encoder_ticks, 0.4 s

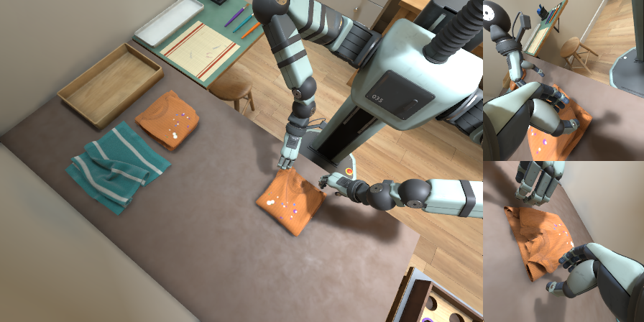R joints 128 44 37 141 34 35 -35, 408 -152 852, 5 2 -100, 93 37 5, 40, tips 12 13 105, 18 66 105, 3 66 105, -11 66 102. L joints 116 26 55 110 28 -24 -101, 402 25 864, 2 9 -100, 23 97 9, 33, tips 12 -17 104, 18 -62 105, 3 -62 105, -11 -62 102. Torso joints 665. Base. Camera 784 -131 1616, -33 -18 -93, -61 79 7
3506,2554,2474,3649,2431,2444,1648,40,12,13,105,18,66,105,3,66,105,-11,66,102,3373,2341,2674,3305,2372,1776,900,33,12,-17,104,18,-62,105,3,-62,105,-11,-62,102,665,0,0,2048

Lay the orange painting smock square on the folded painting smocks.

3514,2532,2476,3642,2452,2430,1698,41,13,12,105,18,67,105,4,67,105,-11,66,102,3388,2292,2639,3235,2362,1636,736,36,12,-15,104,18,-63,105,3,-63,105,-11,-64,102,665,0,0,2048
